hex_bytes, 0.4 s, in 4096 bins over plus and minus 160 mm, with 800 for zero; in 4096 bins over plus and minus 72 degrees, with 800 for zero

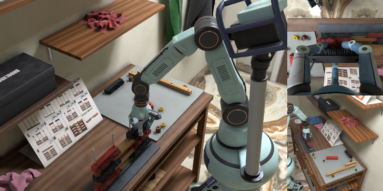R -18 1108 1179, 0 100 0, -91 0 -41, 51, tips 0 -32 146, 27 13 145, -34 19 147. Base. Camera 1289, 0 61 79, 100 1 0

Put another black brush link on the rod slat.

7FF800807800800800970800796812877811811746876828800800800
